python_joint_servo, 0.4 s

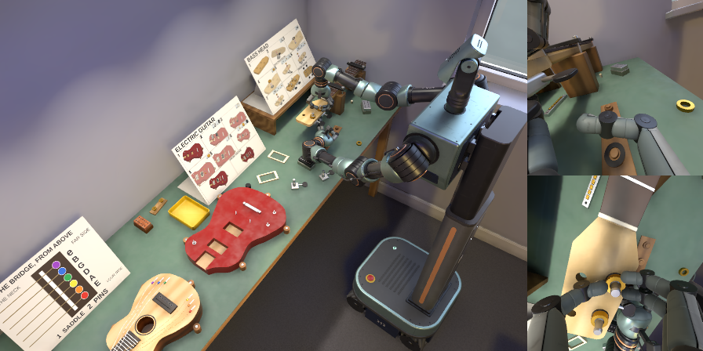R joints 62 -12 41 -6 -103 161, 674 -118 140, 0 -1 -100, -88 -47 1, 15, tips 0 -17 129, 12 15 130, -12 15 131. L joints 34 -13 40 71 -73 -29, 584 -127 60, 8 -98 -19, -96 -2 -28, 56, tips 0 -28 106, 12 -102 130, -12 -100 131. Torso joints 707. Base. Camera -264 1227 1497, 48 -47 -74, -75 -66 -6
right.servo_j([1.081, -0.212, 0.707, -0.108, -1.797, 2.812])
right.gripper.move(0.015)
right.move_thumb(0.000, -0.017, 0.129)
right.move_index(0.012, 0.015, 0.130)
right.move_middle(-0.012, 0.015, 0.131)
left.servo_j([0.597, -0.235, 0.701, 1.244, -1.269, -0.508])
left.gripper.move(0.056)
left.move_thumb(0.000, -0.028, 0.106)
left.move_index(0.012, -0.102, 0.130)
left.move_middle(-0.012, -0.100, 0.131)
torso.move(0.707)
base.move(0.000, 0.000, 0.000)

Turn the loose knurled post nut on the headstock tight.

right.servo_j([1.078, -0.213, 0.715, -0.109, -1.801, 2.925])
right.gripper.move(0.000)
right.move_thumb(0.000, -0.007, 0.124)
right.move_index(0.012, 0.005, 0.125)
right.move_middle(-0.012, 0.004, 0.125)
left.servo_j([0.589, -0.236, 0.718, 1.239, -1.268, -0.515])
left.gripper.move(0.058)
left.move_index(0.012, -0.107, 0.125)
